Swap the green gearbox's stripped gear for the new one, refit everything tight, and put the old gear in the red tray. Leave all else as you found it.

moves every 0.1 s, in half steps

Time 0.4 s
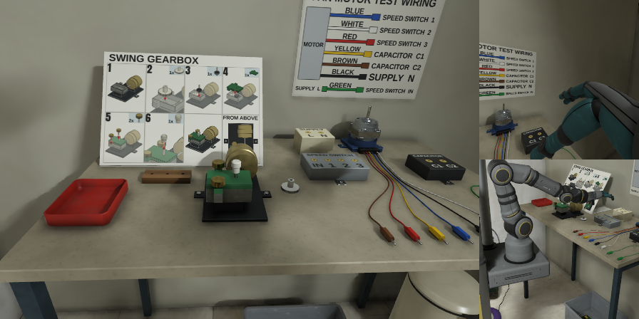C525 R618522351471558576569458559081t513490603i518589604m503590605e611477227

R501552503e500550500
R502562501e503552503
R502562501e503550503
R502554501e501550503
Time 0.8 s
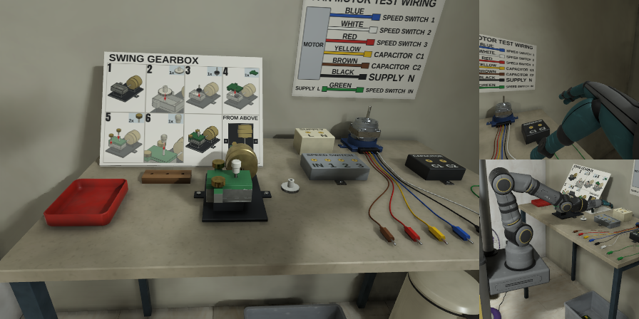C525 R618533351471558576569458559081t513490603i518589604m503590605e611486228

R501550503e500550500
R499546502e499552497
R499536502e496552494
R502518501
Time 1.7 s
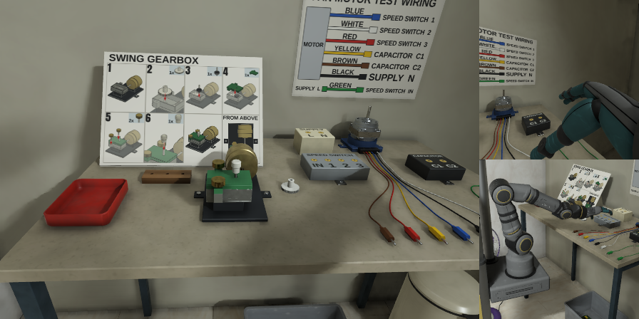C525 R618541351471558576569458559081t513490603i518589604m503590605e611497227

B507506506
B517515514
B528525523
B537533530
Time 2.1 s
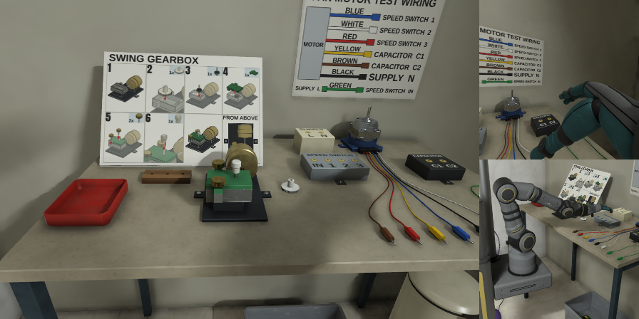C525 R609541358468558575566458562081t513490603i518589604m503590605e606497235

B542538535
B543540536
B541538534
B535532530
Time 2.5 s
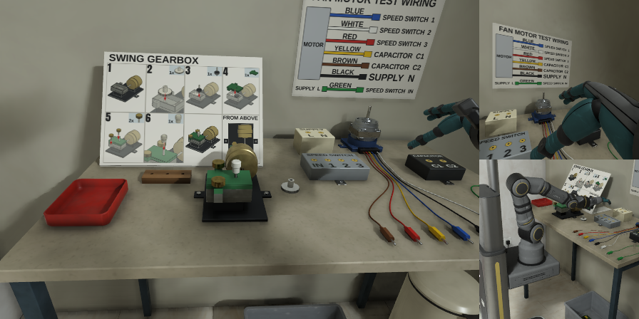C525 R584541376461558571561458567081t513490603i518589604m503590605e591497254

B527524523
B517515514
hold
hold
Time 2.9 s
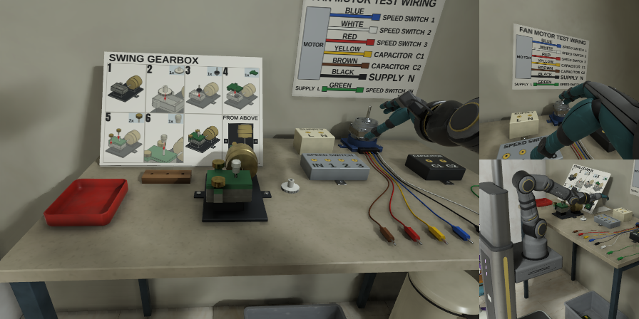C525 R567541386457558569556458571081t513490603i518589604m503590605e584497263

hold
hold
hold
hold
Ri499500500m500489500
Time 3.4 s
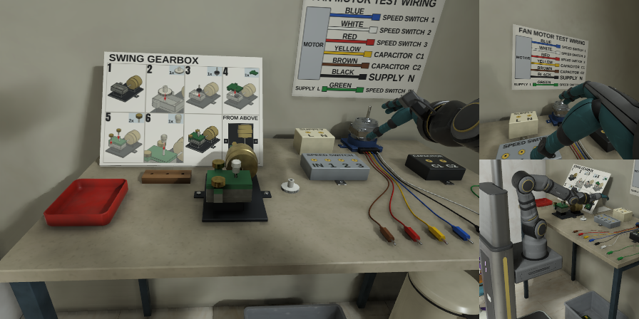C525 R568541386457558569557458571081t513490603i518589604m503590605e584497262

Ri497500500m500467492
Ri496500500m501452473
Ri496500500m502460461
Rm502479465
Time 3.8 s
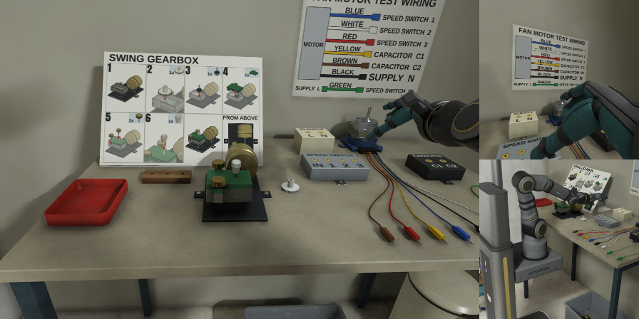C525 R568541386457558569557458571067t513490603i515589604m504549590e584497262

Rm501494481
hold
hold
R485500497496494499500t500504501i500495501m500500499
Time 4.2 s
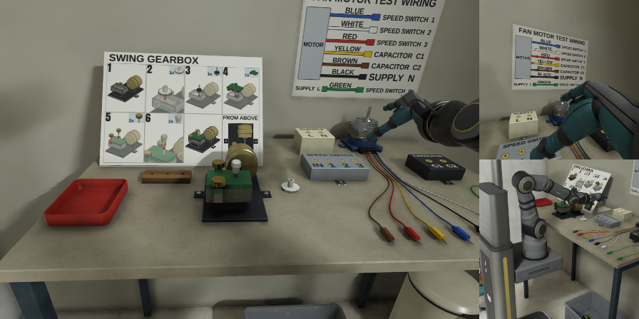C525 R568541386457558569557458571060t513490603i513588604m505537563e584497262

R467502492491488499500t500510501i500490501
R441504483485478497500t500512501i500488501
R420506478481472496500t500513500i500491499
R402506473476466496500t500512500i500492499
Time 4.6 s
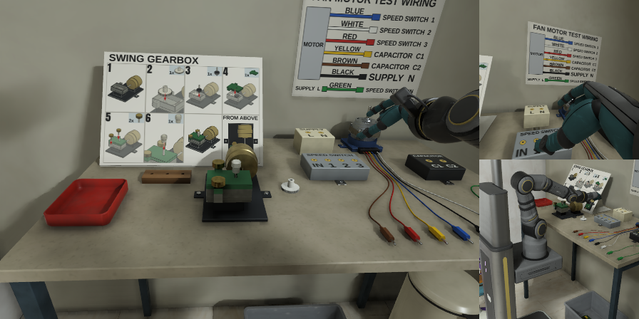C525 R559542383451564559548463580042t513502605i513575606m505537562e584498261

R396506471475464495500t500512500i500490500
R392506469475462495500t500513500i500488500
R391506471475462495500t501515498i501486498m500500499
R391506471473460496500t500499500i500499500m500499500
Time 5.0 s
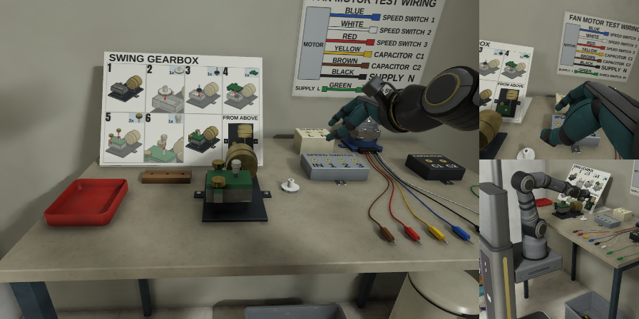C525 R539543377442573537527475593020t513517604i513561605m505537562e584497263

R393506472473462496500t499500500i500499500m500499500
R396506471473462496500t500511498i501487498
R399506474476464496500t503534488i504467486m500500498
R417506479481470496500t500503500i499498500m500501500
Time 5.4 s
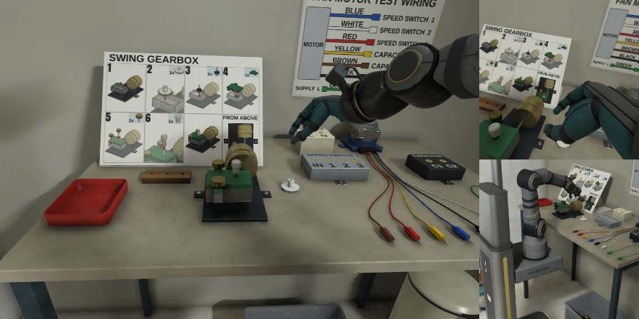C525 R520545371439579511504490599001t513528602i515547602m505536562e583495270

R438504484487478498500t499489502i498514503
R467502492491488499500t499484504
hold
hold
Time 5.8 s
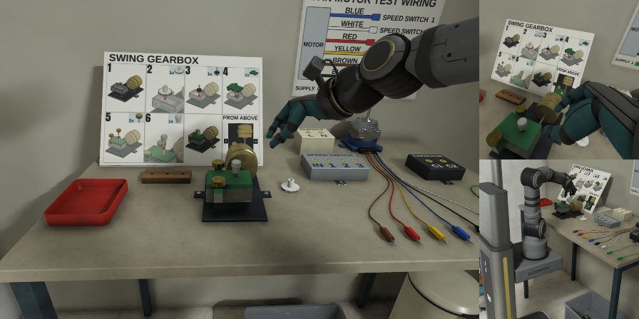C525 R512546368440580499494497600017t512519604i513560605m505537562e580495275

hold
hold
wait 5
R492508502501504503500
R480516501501508503500
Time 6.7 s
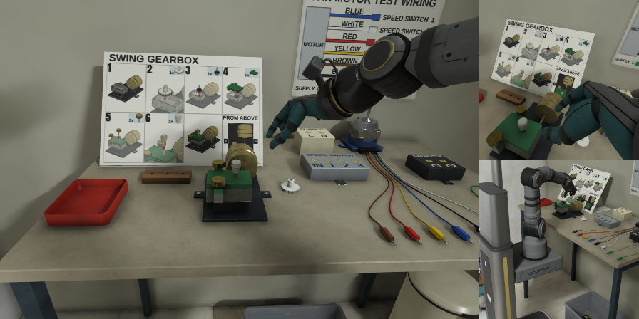C525 R512546368440580499495497600019t512518605i513561605m505537562e580495275

R465528498499512504500
R456536496499514504500
R453540497501516506500
R455538498501516506500
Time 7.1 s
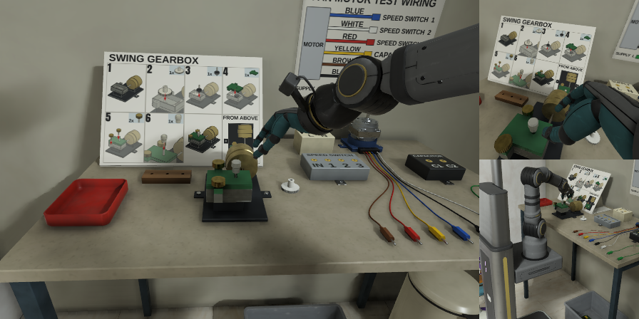C525 R505552368438578505503496600019t512518605i513561605m505537562e576494277

R461534500501512506500
R470528501
R477524501
R483520503
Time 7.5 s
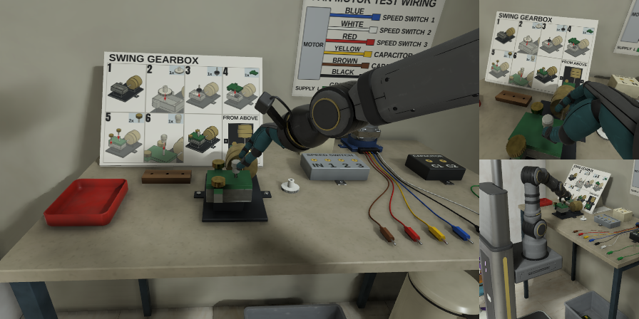C525 R498557368436577508509496600019t512518605i513561605m505537562e571494279

R489512502
hold
hold
hold
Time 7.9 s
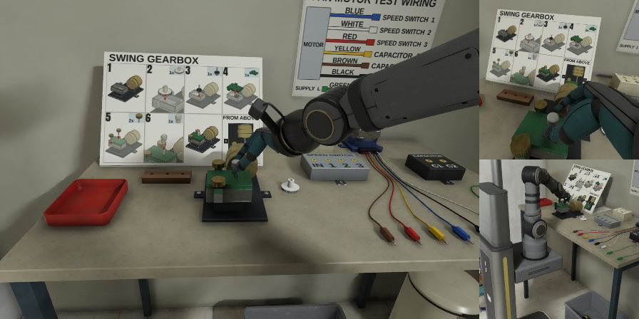C525 R497559368436577508509496600019t512518605i513561605m505537562e570494280

Rt500504500i500498500
Rt500506500i500496500
Rt500506500i500496500
Rt500505500i500496500
Rt500504500i500496500
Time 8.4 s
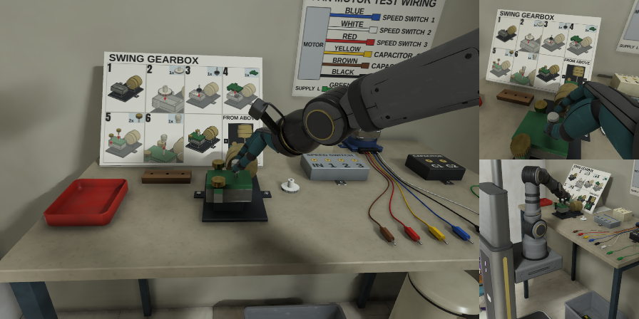C525 R497559368436577508509496600011t513524605i513557605m505537562e570494280

Rt500504500i500496500
Rt500504500i500496500
Rt500499500i500495500
Rt500501500i500499500
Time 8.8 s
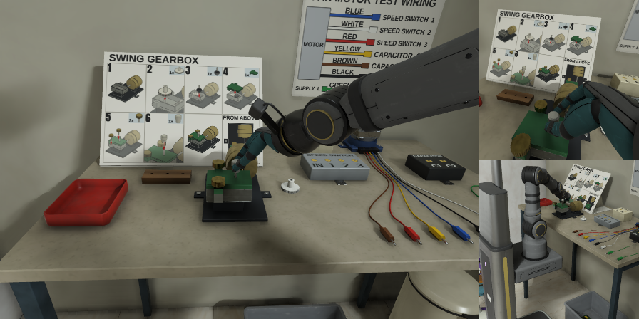C525 R497559368436577508509496600007t513525605i513553606m505537562e570494280

Rt501513496i502489496m500500499
Rt503527489i504479490m500500497
Rt504534483i505471484
Rt504532484m500500497
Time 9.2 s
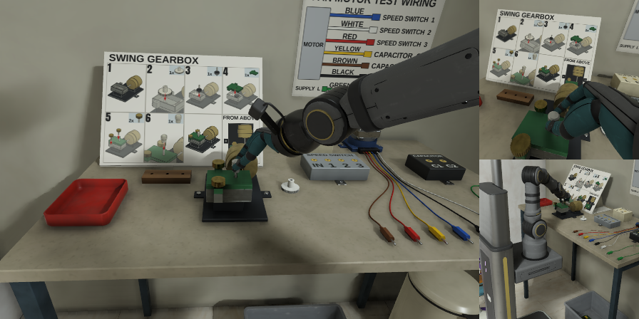C525 R497559368436577508509496600004t513527604i513551605m505537560e570494280

R502498501i506472485m500500497
R501494503
R502492504m500500497
R503492502
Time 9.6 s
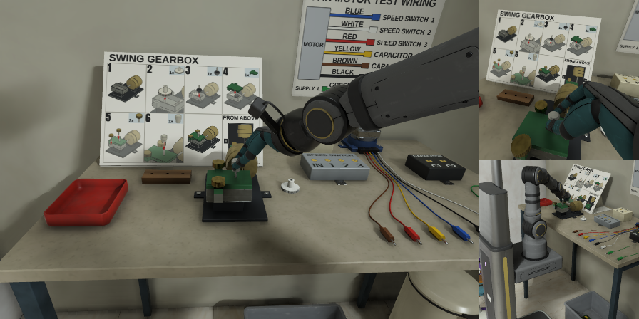C525 R497558368436577508508496600004t513528604i513551605m505537557e570494280

R503494502
R502492501m500500498
R502490501
R502494501
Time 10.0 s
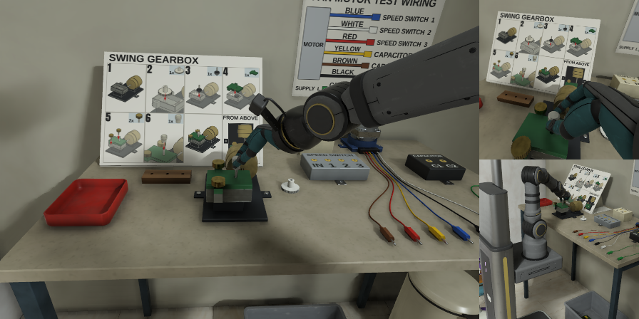C525 R497557368436577509509496600004t513528604i513551605m505537555e570494279

R502496501m500501498
R502496501
R502494501
R502492501
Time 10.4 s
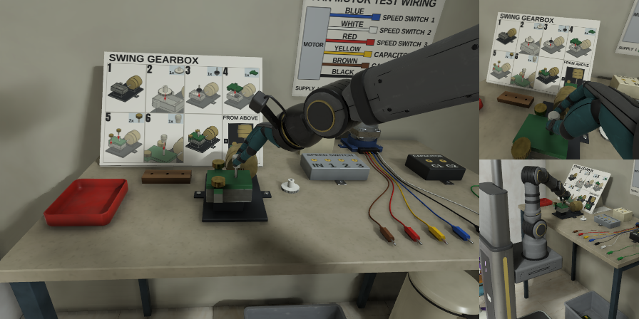C525 R497556368436577509509496600004t513528604i513551605m505538553e570494279

R502486501
R497484501
R481488496500494500500
R461496490500488500500
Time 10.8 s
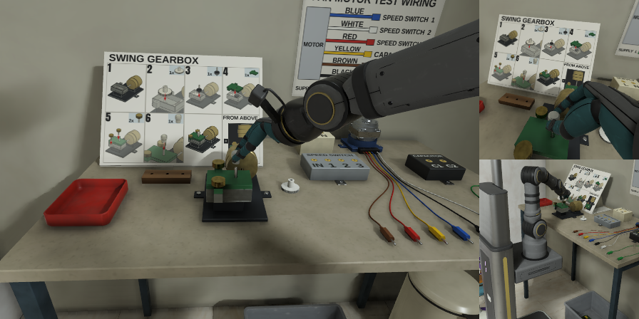C525 R496554368436577508508496600004t513528604i513551605m505538553e570494279

R435514484500480500500
R416530478500472500500
R402544473499468502500
R397552472499466502500
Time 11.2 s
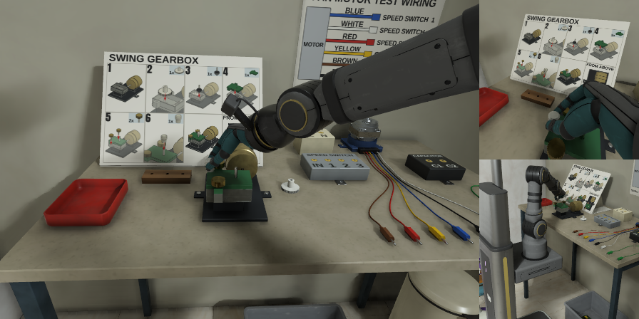C525 R485557364436577500495496600004t513528604i513551605m505538553e567495287

R396556471499466502500
R397558472500466500500
R402558473500466500500
R409554476502468501500
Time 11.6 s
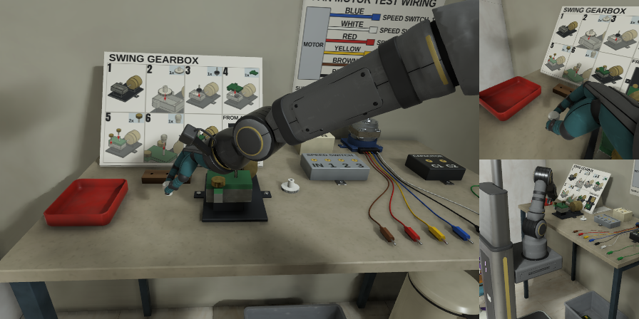C525 R466567359438577486475497597004t513528604i513551605m505538553e559499301

R426542480501476503500
R444530486501482503500
R471516492
R490506498
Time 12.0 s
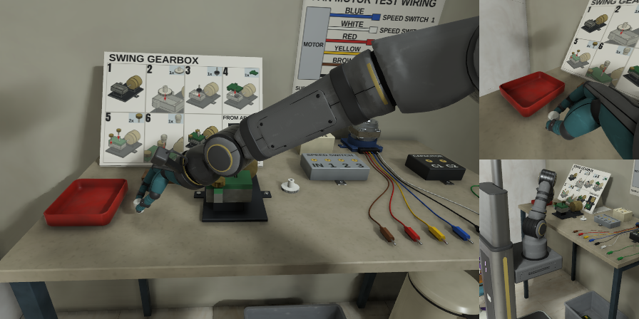C525 R453575355440577477460496592004t512528604i513551605m505538553e554504309

hold
hold
R501508498
R502518497501500503500
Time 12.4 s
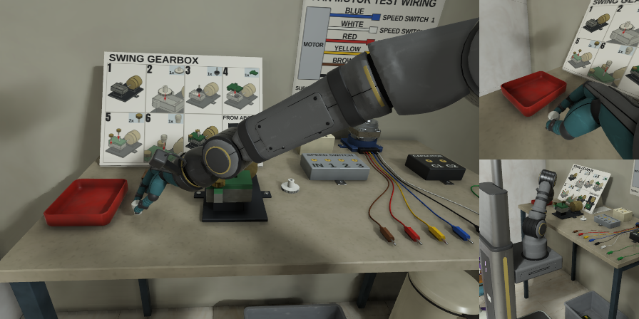C525 R452576355440577477460496592004t512528604i513551605m505538553e554505310

R502524497
R504522498
R503516499
R503512499
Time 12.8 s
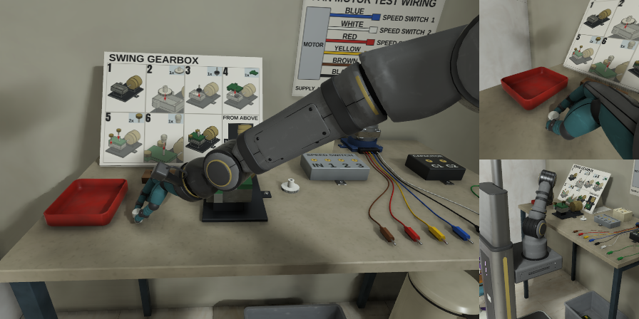C525 R453579354439576477460495592004t512528604i513551605m505538553e552505310

hold
hold
hold
Rt502517494i503485494
R502498501t499500500i500499500
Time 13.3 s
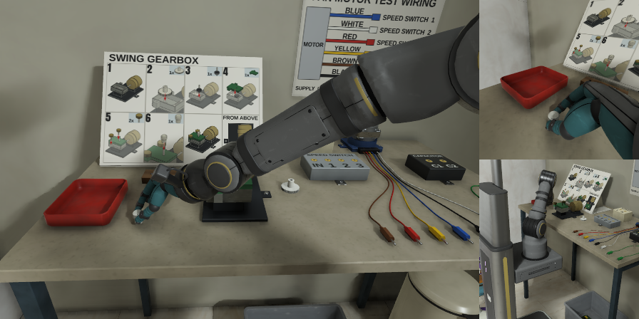C525 R453580354439576477460495592005t513528604i514552605m505538553e552506310

Rt500499500i500501500
R502496501t500498500i499501500
Rt500498500i500501500
R502494501t500498500i500502500
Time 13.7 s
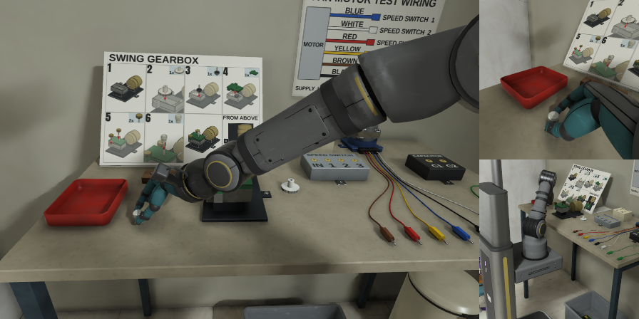C525 R453580354439576477460495592009t512525604i513554605m505538553e552506310

R504490501t500490500i500509500m500498503
R508484503i500509500m500500505
R512480504t501493500i500506500m500500505
R514474505501500498500m500500505
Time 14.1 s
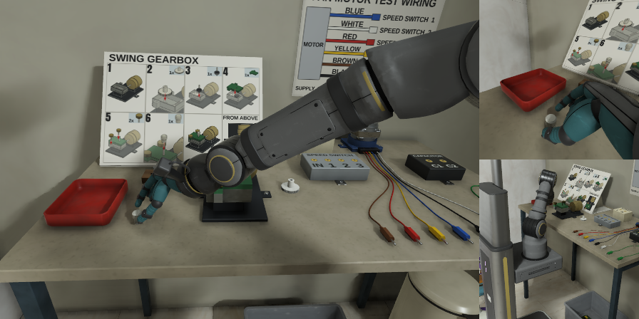C525 R454577355439576477460495592021t513516605i513563605m505538557e554505310

R521466505498508489500m500500504
R528458505496518478500m500499504
R544446504492532465500
R557438506494540457500
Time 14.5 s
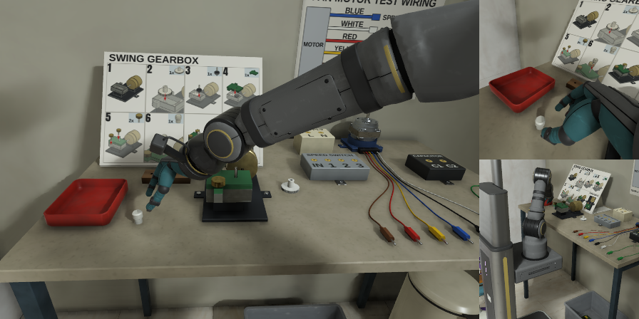C525 R460571356449584482472503596021t513516605i513563605m505537562e554501302

R566438507493550454500
R568448508492556455500
R563460507494562459500
R557468506493564464500
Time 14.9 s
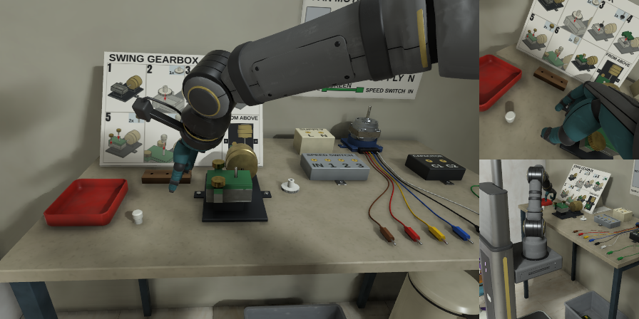C525 R472562357467594492507511599021t513516605i513563605m505536562e553499293

R551474504496566468500
R548480504494568469500
R545484505496568471500
R544486504496568471500
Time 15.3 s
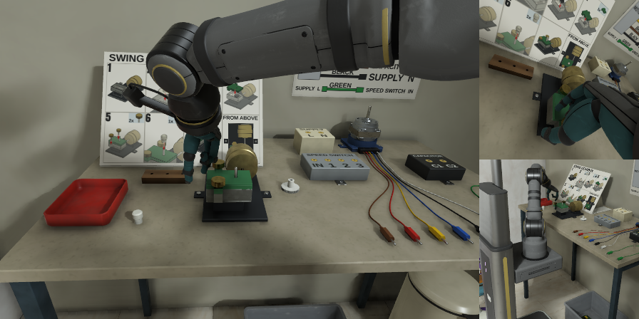C525 R480559358483598499548510587021t513516605i513563605m505536562e547501294

R542488502497564473500e450534526
R541490504497560473500e453536528
R535494505498548479500
R525498503497536483500
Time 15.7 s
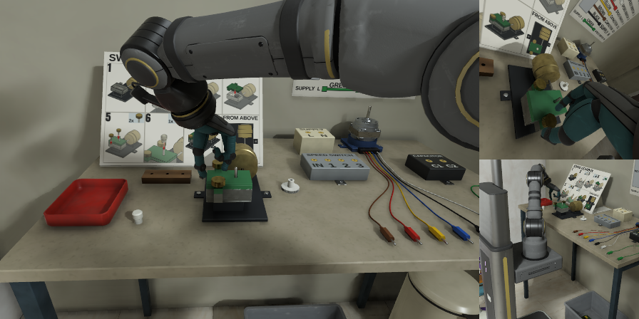C525 R487557358496600501574503568021t513516605i513563605m505536562e539507298

R516500501498520492500
R509500501498510496500
hold
hold
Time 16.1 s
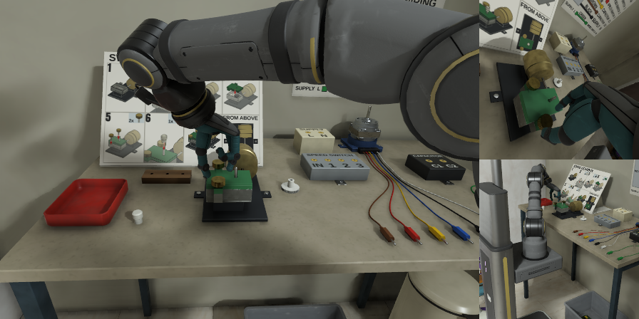C525 R489557358500600500580500560021t513516605i513563605m505536562e537509300

hold
R502510501t500504500i500497500
R503520502t500514497i501487497m500500499
R503528502t500505499i500496499m500500501
R502526501t500498500i500502500
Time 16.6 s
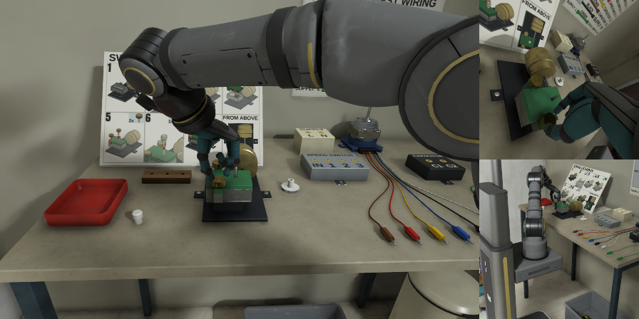C525 R489560358500600500580500561010t513523604i513556604m505536562e537509300

R502518501m500500501
R502514501t499492502
hold
Rt500499500
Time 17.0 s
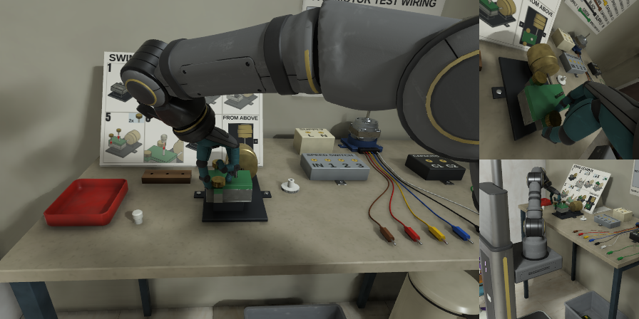C525 R489563358500600500580500561018t513517605i513560605m505536563e537509300

hold
Rt500505500i499499501
Rt500506500i499497501
Ri500496500
Rt500502500i500494500
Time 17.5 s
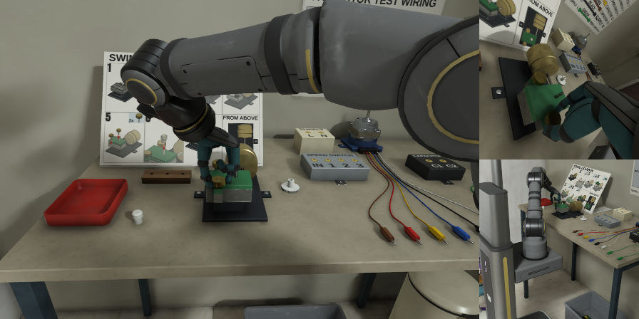C525 R489563358500600500580500561014t513521605i512558606m506536563e537509300

Rt500499500i500493500
Rt500499500i500495500
Rt501506499i501495499
Rt502519495i503485495m500500498
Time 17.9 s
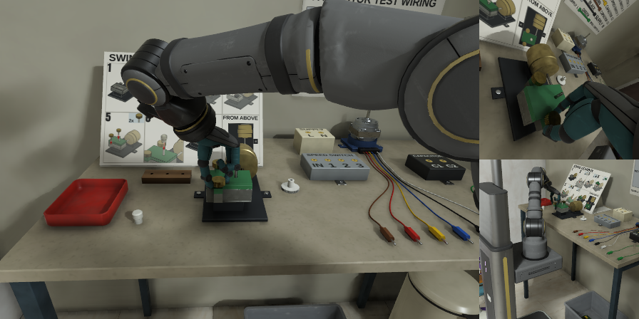C525 R489563358500600500580500561012t513520605i513554606m506536563e537509300

Rt503528490i505476489m500500497
Rt503530488i505473487
R502498501500496500500t504530488i506472487m500500497
R502498501500476500500m500500497
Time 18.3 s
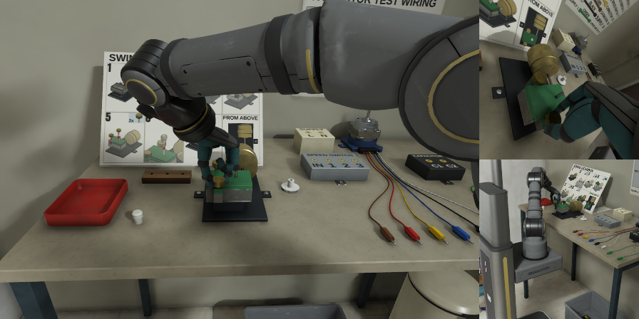C525 R489563358500600500578500562010t512523604i513553605m506537559e537509300

R502498501500454500500
R502498501502432501500m500500497
R502498501502418501500
R502498501500404500500
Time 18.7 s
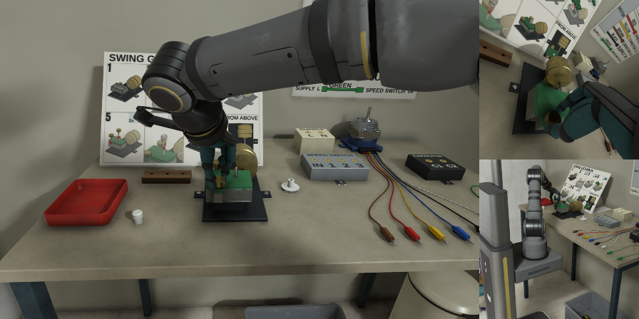C525 R489563358500600500552500585010t514523604i513553605m506537556e545503296

R502498501500394500500m500500498
R502500501500378500500
R502500501499370502500
R501500498499376502500t501530488m500501498
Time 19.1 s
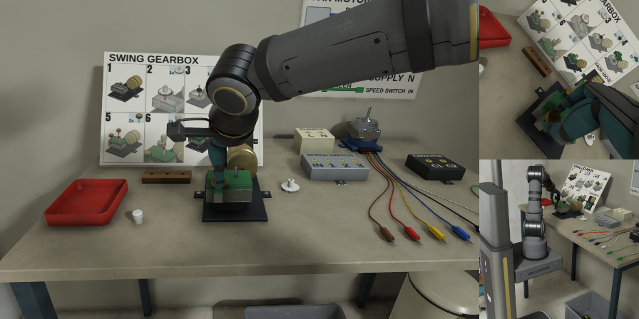C525 R489563358501600499474501596009t515523604i513553605m506537554e559497290

R503498499501390503500
R502500501502400501500
R502500501500404500500
R502498501499404502500t500527488i506471485
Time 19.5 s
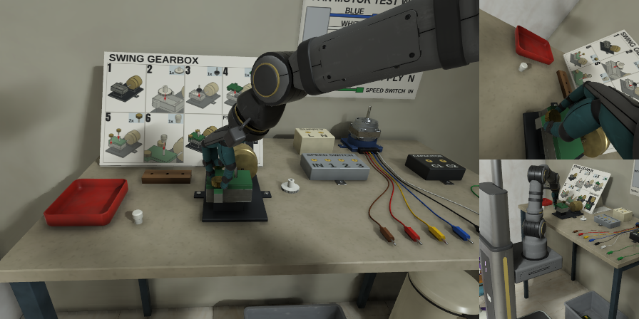C525 R489563358501600501422501563009t515524604i512554606m506538553e564495290

R502498501499402502500
R502498501498386503500
R502498501496370502500
R500498500496358502500
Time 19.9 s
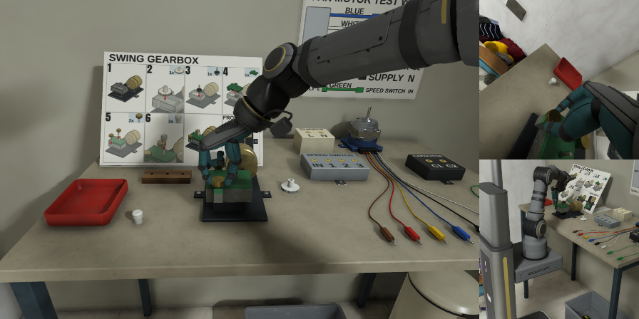C525 R488563358501600501400501497009t514524604i513554605m506538553e562498299

R502498501498356503500
R503498499496356502500
R504498501497364501500
R504498501497404501500
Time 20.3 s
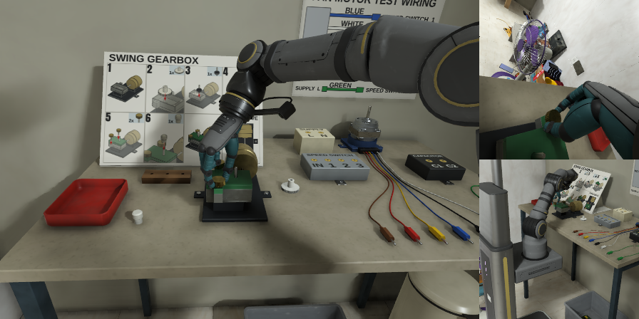C525 R488563358500600501437501423009t514524604i513554605m506538553e553510318

hold
hold
hold
hold
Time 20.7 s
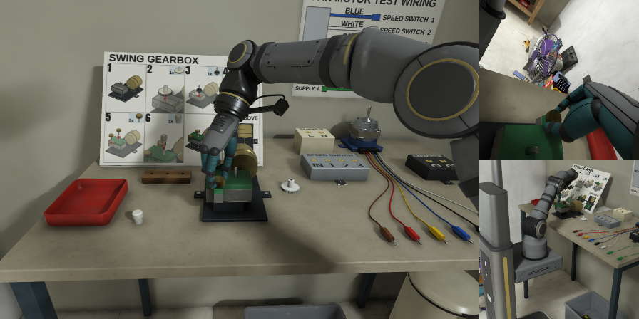C525 R488563358499600500447500415009t514524604i513554605m506538553e550515322

R503498502498516499500t500514496i503484495
R503498502498536499500t501500500i500499500
R502498501500574500500t500499500i500501500
R502498501500606500500t500498500i499501500
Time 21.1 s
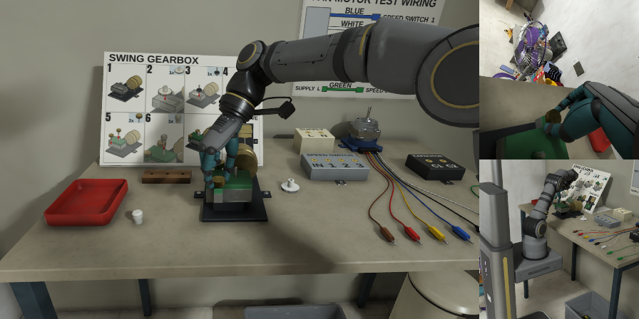C525 R488563358500600500425500434013t513522604i513557606m506538553e553511319

R503498499500628500500t500498500i500501500
R504498501500636500500t500498500i500502500
R503498499500638500500t500497500i500504500
R503498499500636500500
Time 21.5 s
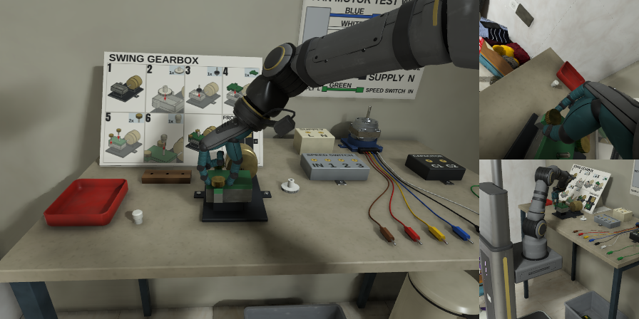C525 R489563358501600500401501510016t513520604i512559606m506538553e561499301

R503498499500624500500i500501500m500499504
R502498501501610503500m500500505
R500498500501600503500m500500505
R498498499502596501500m500500505
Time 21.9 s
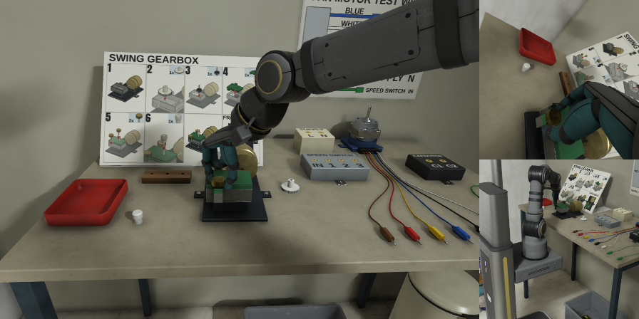C525 R489563358501600499424501565017t513519604i512560606m506537557e564496290

R499498502502598501500
R499498502503604499500
R499498504503618499500m499500502
R499496504503630499500
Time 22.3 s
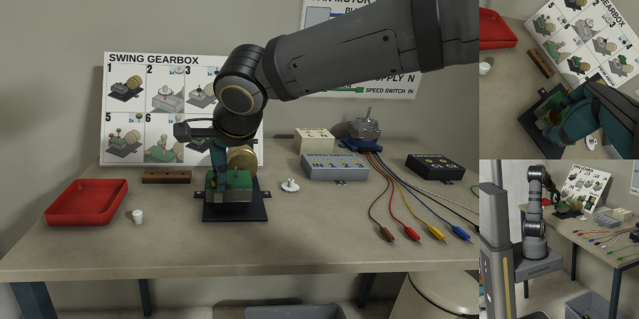C525 R489563358500600498487501599017t513519604i513560606m505537561e560496290

R502496504503636499500e409534529
R502498501501638498500m500500501
R503500499502638497500
R501500498502616497500
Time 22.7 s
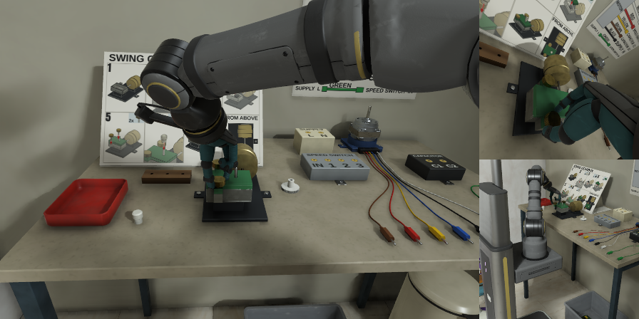C525 R489562358499600500565501576017t513519604i513560606m505537562e544503296

R501500498502572497500
hold
hold
hold
Rt500502500i500496499
